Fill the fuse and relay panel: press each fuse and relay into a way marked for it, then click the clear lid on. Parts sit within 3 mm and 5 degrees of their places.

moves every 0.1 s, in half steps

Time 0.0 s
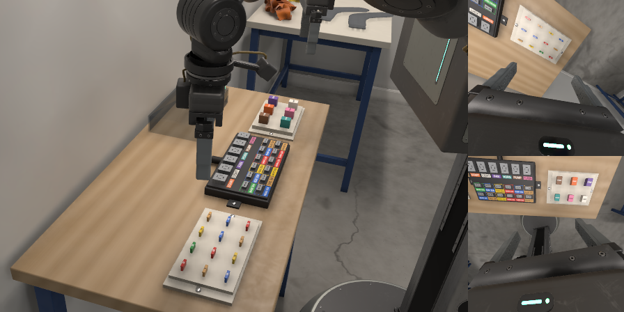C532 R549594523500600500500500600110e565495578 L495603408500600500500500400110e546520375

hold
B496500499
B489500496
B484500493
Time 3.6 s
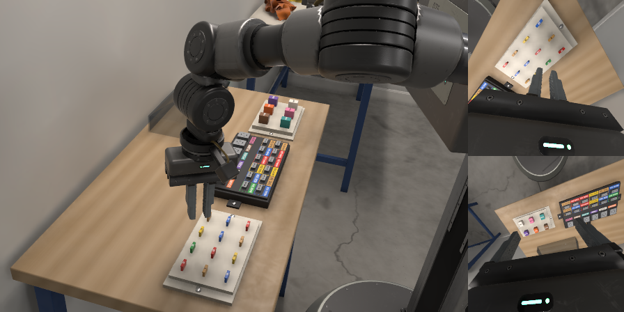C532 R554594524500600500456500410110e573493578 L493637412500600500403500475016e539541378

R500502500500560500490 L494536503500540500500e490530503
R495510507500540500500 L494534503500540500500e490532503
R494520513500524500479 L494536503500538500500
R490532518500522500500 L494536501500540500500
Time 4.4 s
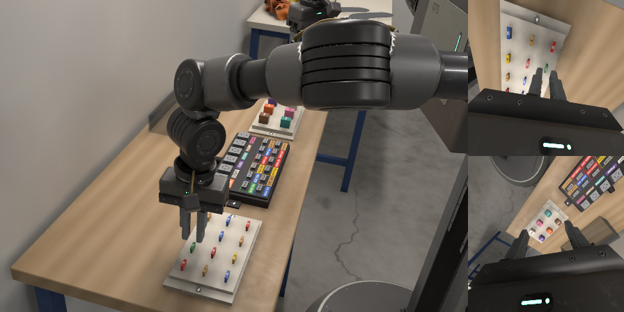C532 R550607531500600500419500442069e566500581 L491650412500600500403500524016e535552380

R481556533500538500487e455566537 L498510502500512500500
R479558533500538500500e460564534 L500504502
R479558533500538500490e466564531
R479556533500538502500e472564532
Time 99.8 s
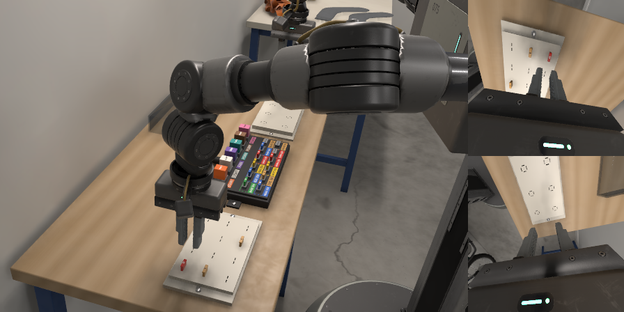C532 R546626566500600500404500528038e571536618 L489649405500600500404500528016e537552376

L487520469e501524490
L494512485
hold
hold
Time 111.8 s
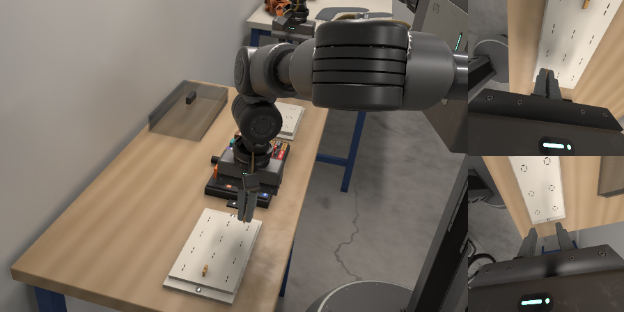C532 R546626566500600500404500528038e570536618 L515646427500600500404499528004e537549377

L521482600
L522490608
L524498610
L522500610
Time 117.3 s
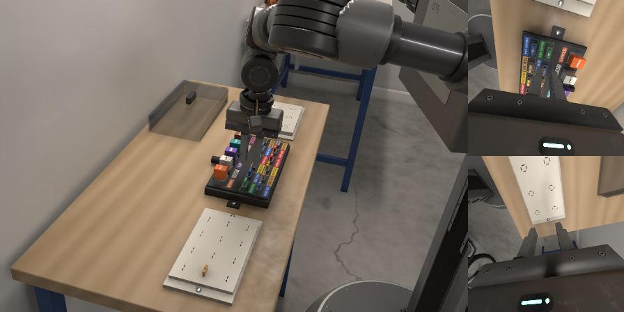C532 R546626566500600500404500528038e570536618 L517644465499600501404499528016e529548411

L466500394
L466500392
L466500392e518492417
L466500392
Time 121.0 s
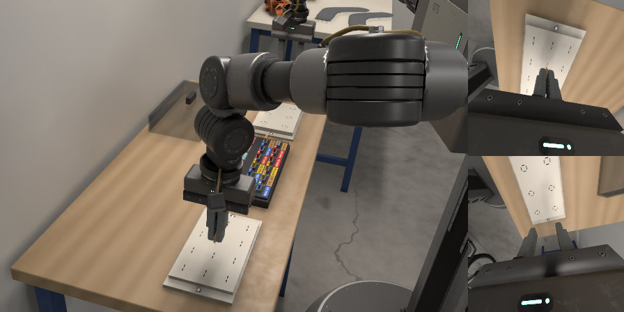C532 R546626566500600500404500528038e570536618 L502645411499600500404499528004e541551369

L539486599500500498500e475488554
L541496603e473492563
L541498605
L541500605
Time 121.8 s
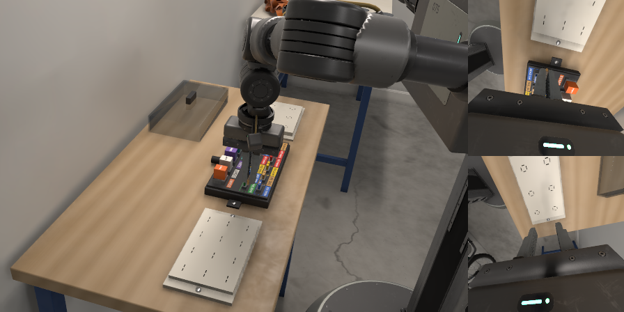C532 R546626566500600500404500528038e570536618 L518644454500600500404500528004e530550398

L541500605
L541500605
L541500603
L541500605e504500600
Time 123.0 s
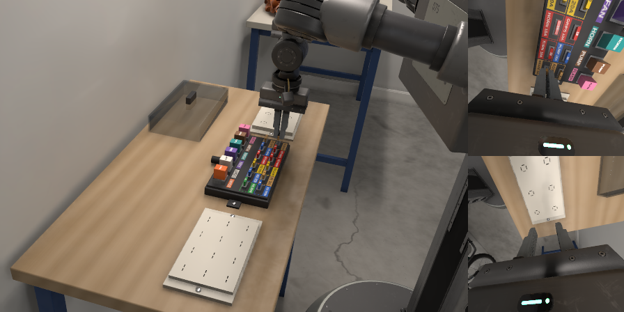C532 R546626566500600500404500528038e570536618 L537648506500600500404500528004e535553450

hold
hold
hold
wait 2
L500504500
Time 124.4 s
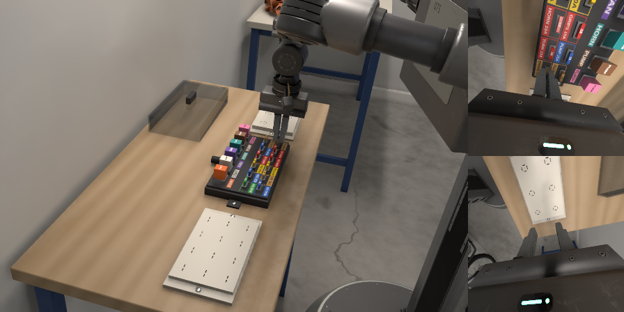C532 R547626566500600500404500528038e570536618 L538651507500600500404500528004e535556452

L500534500
hold
hold
L500516498
L500506498
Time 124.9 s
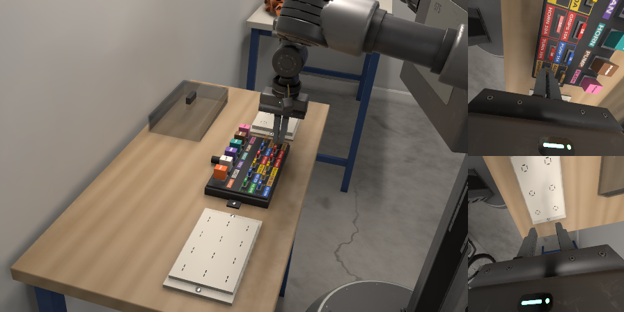C532 R547626566500600500404500528038e570536618 L537652507499600500404499528004e535556452

L500502498
L500500500500500500512
hold
hold
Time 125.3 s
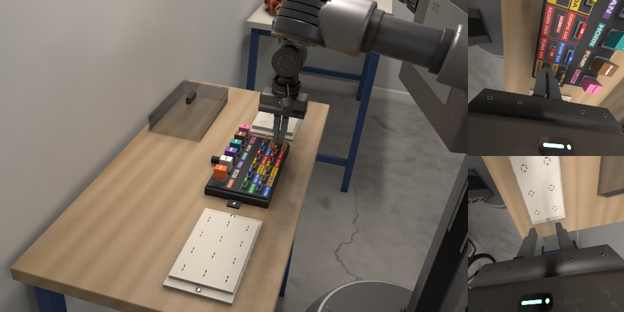C532 R546626566500600500404500528038e570536618 L538652507500600500404500528010e535556451

hold
L500496500
L500482498
R498500498 L499466496
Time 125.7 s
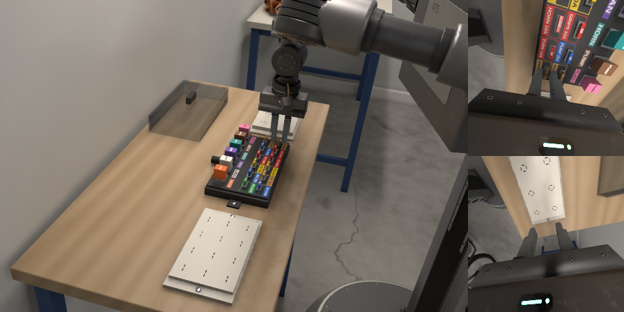C532 R546626566500600500404500528038e570536618 L537651507500600500404500528016e535555451

R490500497 L493454483
R479500495 L489448465
R464500491 L478444445e490450443
R454500487 L472444429
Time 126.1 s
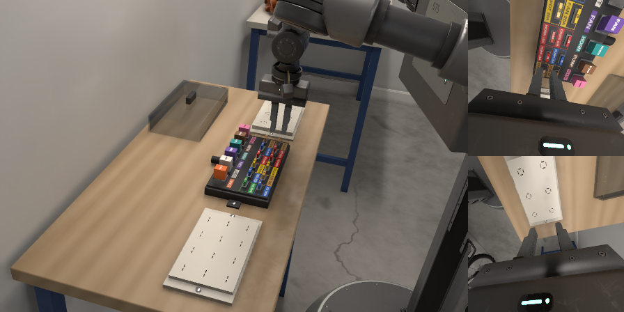C532 R542626566500600500404500528038e568536616 L535640500500600500404500528016e533547444

R445498486 L465446414
R439498485 L464450404
R435500485 L461454401
R433502485e465494465 L461460399
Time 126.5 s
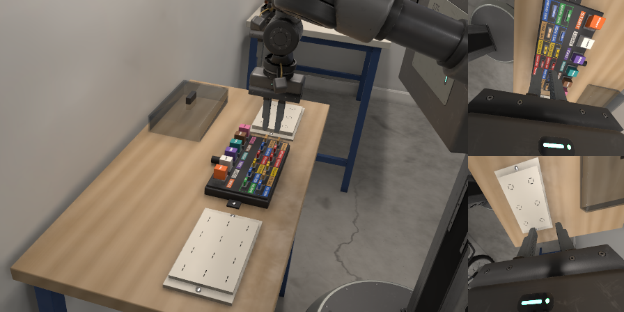C532 R532626563500600500404500528038e561536610 L529631484500600500404500528016e532539424

R435500485 L461474399
R437500485 L461486399
R435500485 L459494399e509490412
R435500485 L459498401e512492417
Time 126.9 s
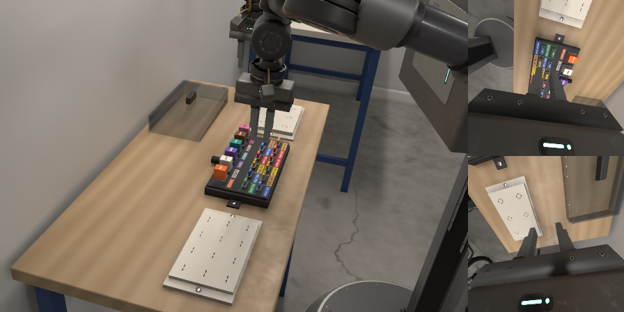C532 R517626559501600500404500528038e554535602 L520626461500600500404500528016e533536404

R435500485 L461502401e515498419
R435500485 L461500401e517502421
R435500485 L461500401e519502424
R435500485 L461500399e522502430
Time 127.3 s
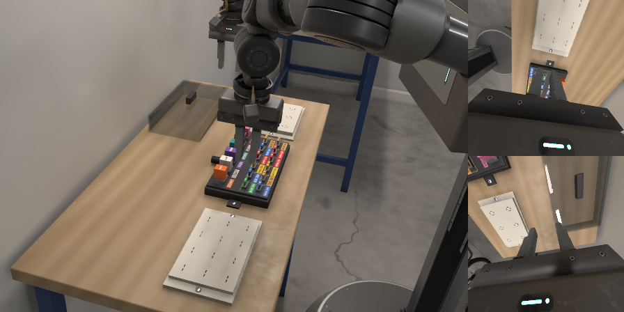C532 R503626556501600500404501528038e548536593 L513626440500600500404500528016e537536388

R435500485 L459500401e523502436
R435506487 L461500401
R435536487 L459498399
R437566487 L462500402
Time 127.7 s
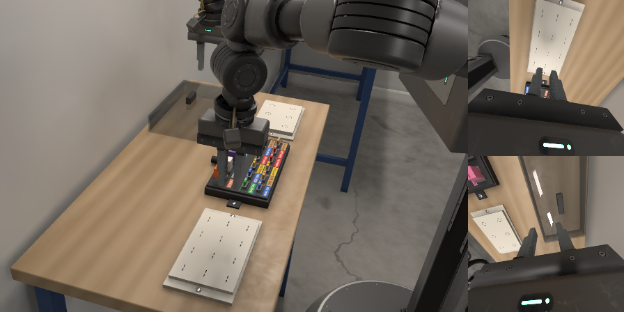C532 R490628553500600500404500528038e541539582 L505626420500600501404500528016e542537375

R446566488 L466500416
R456544490 L472500435
R471528494 L483500454
R481520497 L492498471
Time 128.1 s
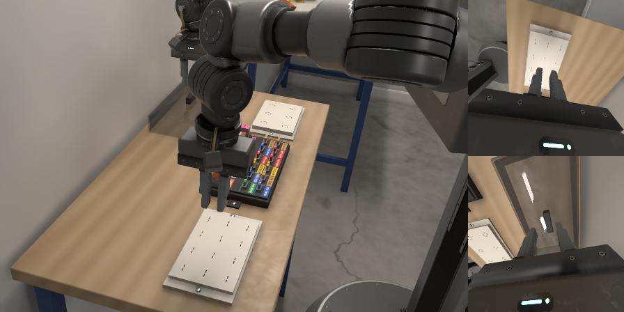C532 R481639551501600500404500528038e535548572 L499626405500600500404500528016e545538368

R492512499 L496498486
R496506501
hold
hold
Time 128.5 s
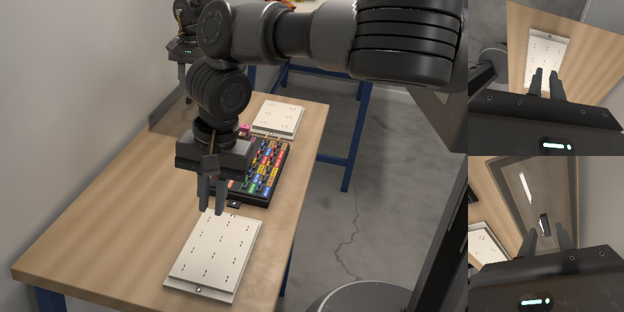C532 R479641550500600500404500528038e534550571 L498626403500600500404500528016e545538368

hold
hold
hold
R502520502 L500500500
R503538504
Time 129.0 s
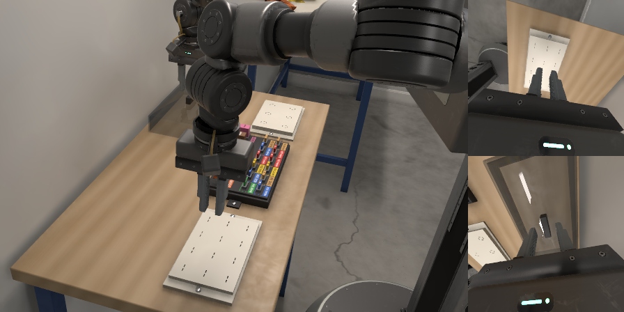C532 R479641550500600500404500528038e534550571 L499626403500600500404500528016e545538368

R503540504
R500524502
hold
R502502500
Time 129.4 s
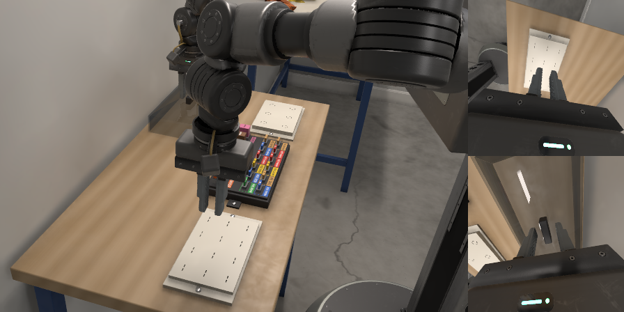C532 R480647551500600500404500528038e534554571 L498626403500600500404500528016e545538368

hold
R500500500500500500462
hold
hold
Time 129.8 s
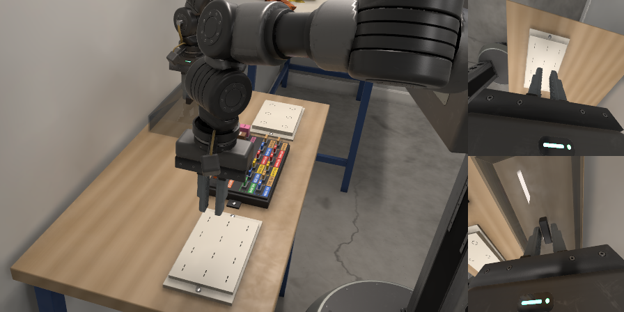C532 R480647551500600500404500528014e534554571 L498626403500600500404500528016e545538368

hold
hold
hold
R500492500
R500478500
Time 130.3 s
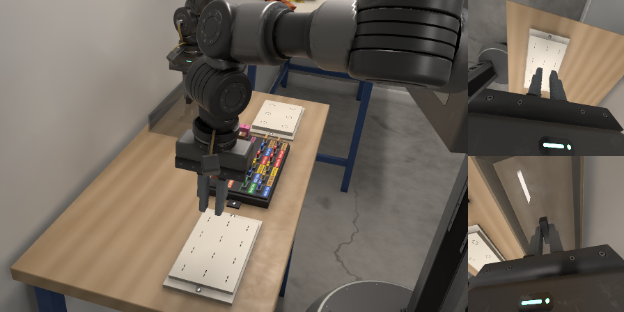C532 R480647551500600500404500528013e534554571 L498626403500600500404500528016e545538368

R505458491
R515442478
R526434458
R534438443
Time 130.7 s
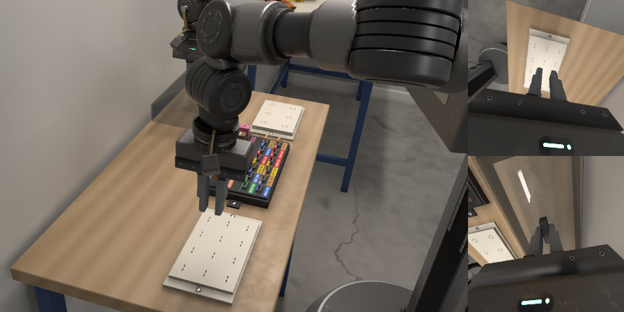C532 R483636545500600500404500528013e535547572 L499626403500600500404500528016e545538368

R542448427
R548460416
R554476409e501476478
R556488409e497478468
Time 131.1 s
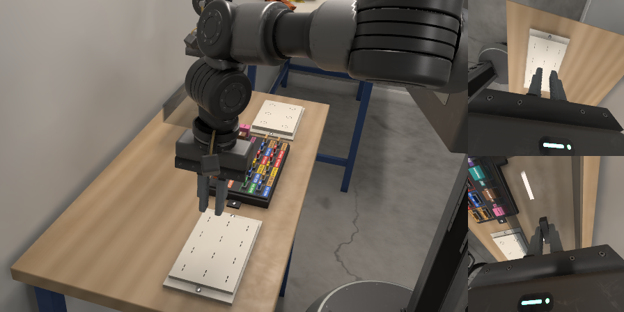C532 R492629531500600501404499528013e536541569 L498626403500600500404500528016e545538368

R557496407e495484462
R555498407e492494459
R555500405e491498453
R555500407e493496449
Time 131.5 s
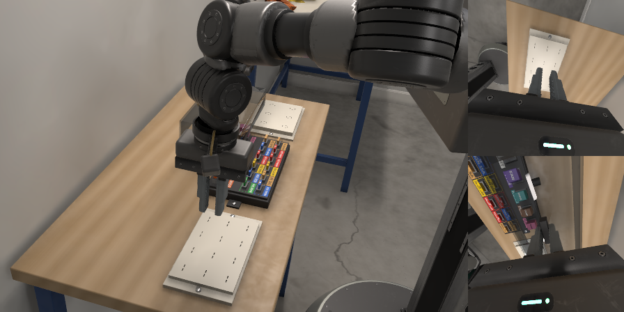C532 R505629510500600501404500528013e535539561 L498626403500600500404500528016e545538368

R556498409
R555496407
R550500416
R541506431
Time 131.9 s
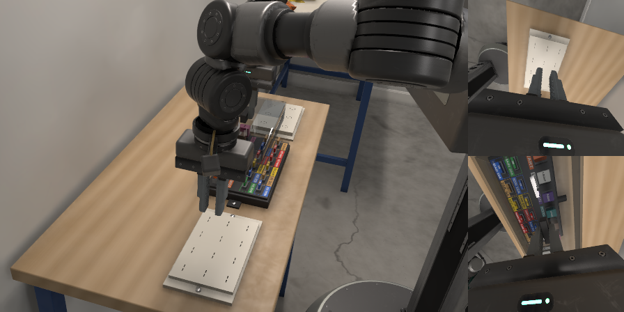C532 R516629492500600501404500528013e533539548 L499626403500600500404500528016e545538368

R529516451
R521526467
R513532480
R507536491
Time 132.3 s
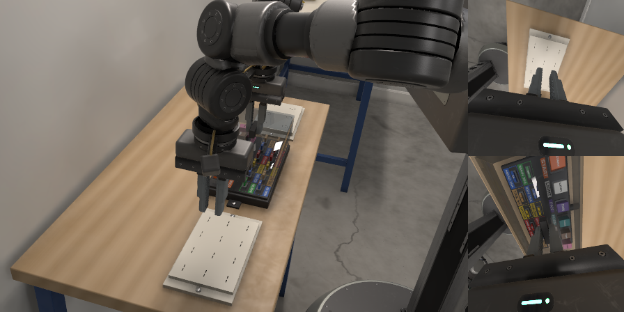C532 R520634485500600500404500528013e532543541 L498626403500600500404500528016e545538368

R502532498
R500524502
R500512502
hold
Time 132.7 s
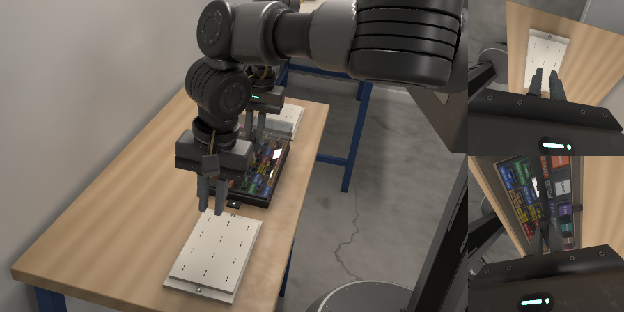C532 R520639486500600500404500528013e531547541 L498626403500600500404500528016e545538368

hold
hold
R500504500
R500510500
R500514500e499504496
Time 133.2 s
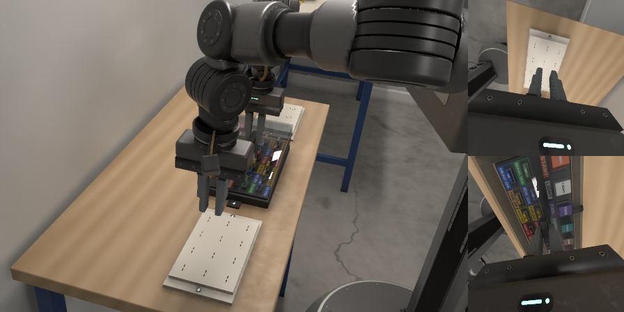C532 R520640486500600500404500528013e531548541 L498626403500600500404500528016e545538368

R500512500
R500512500
R502512500
R500514500
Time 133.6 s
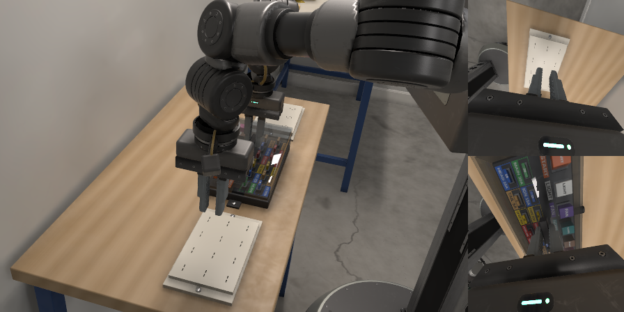C532 R520642485500600500404500528013e531549540 L499626403500600500404500528016e545538368

R500520500
R500526500
R500530502
R500532502
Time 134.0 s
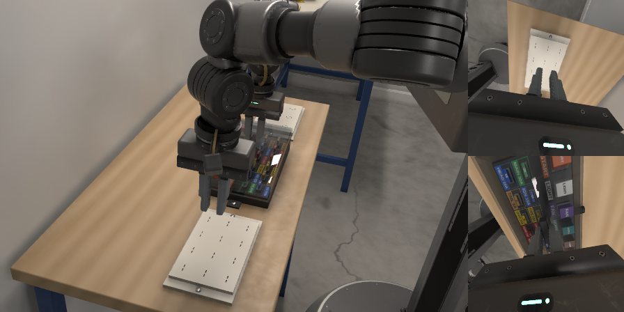C532 R520642485500600500404500528013e531549540 L499625403500600500404500528016e545538368

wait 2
R500516500
R500504500
R500500500
R500500500500500498523
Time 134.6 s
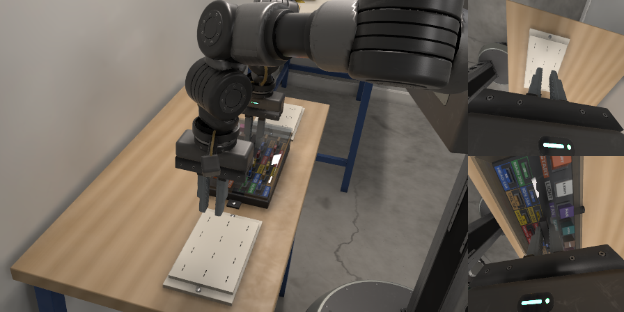C532 R520642485500600500404500528013e531549540 L498626403500600500404500528016e545538368

R500498500
hold
hold
hold
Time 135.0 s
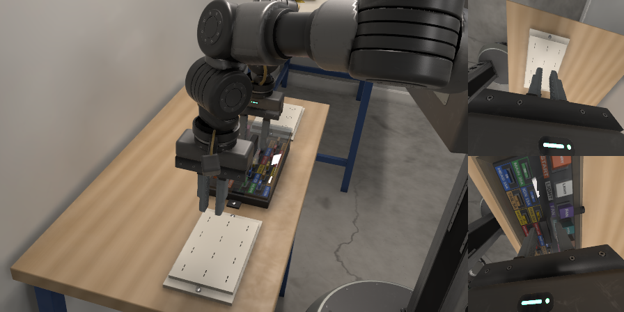C532 R520642485500600500404500528036e531549540 L499626403500600500404500528016e545538368

hold
R502498502
R500484502
R500468502
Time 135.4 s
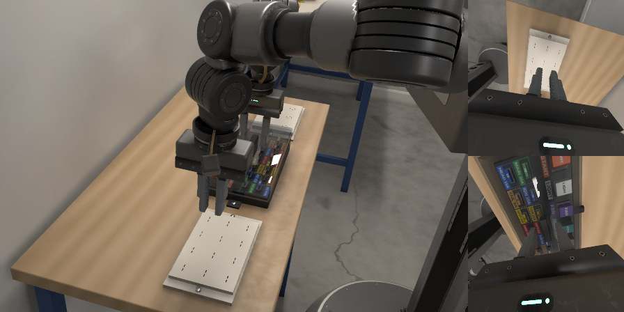C532 R520640486501600500404500528036e531548540 L498626403500600500404500528016e545538368

R506454511
R516446524
R522442541e515444546
R528442553e524428553
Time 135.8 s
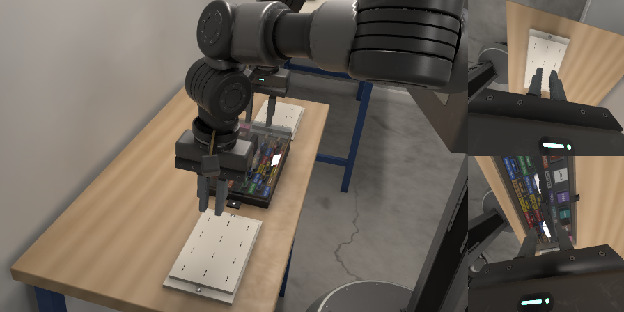C532 R523629491500600500404500528036e533540546 L498626403500600500404500528016e545538368

R533444564500500500500e527434563
R538450567e526450571
R533454560
R527462549
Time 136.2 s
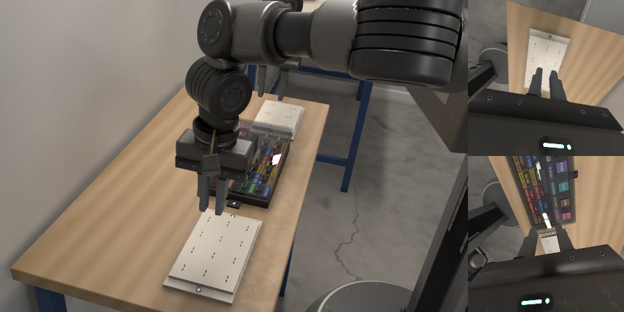C532 R529619504500600500404500528036e538529560 L499626403500600500404500528016e545538368

R519472534
R513482522
R506490511
hold
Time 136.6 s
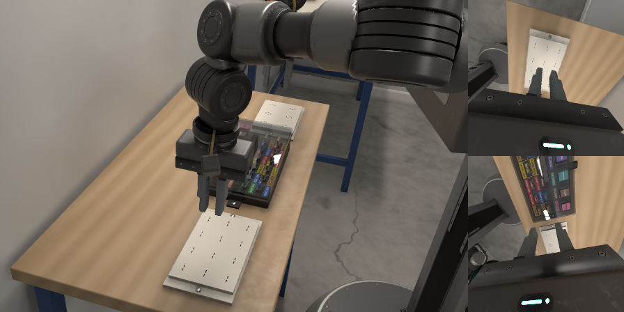C532 R532616508500600500404500528036e541526565 L499626403500600500404500528016e545538368

hold
hold
hold
hold
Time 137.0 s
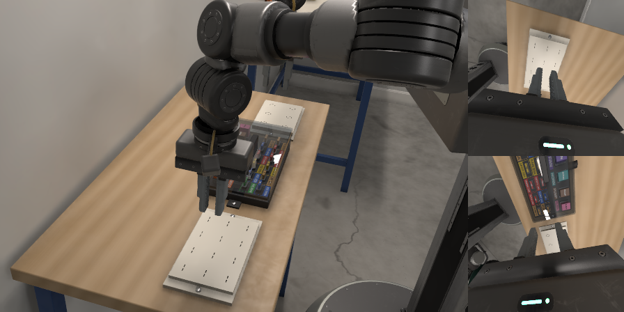C532 R532616508500600500404500528036e541526565 L499626403500600500404500528016e545538368

hold
hold
hold
hold
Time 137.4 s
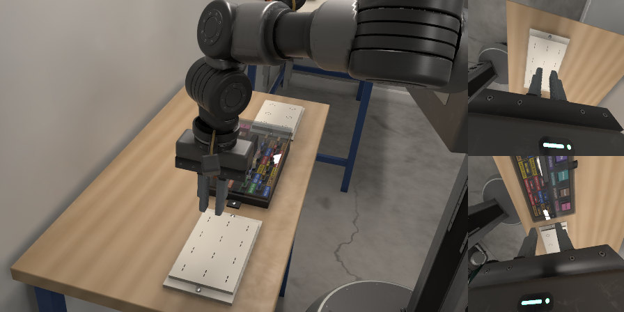C532 R532616508500600500404500528036e541526565 L499626403500600500404500528016e545538368

done
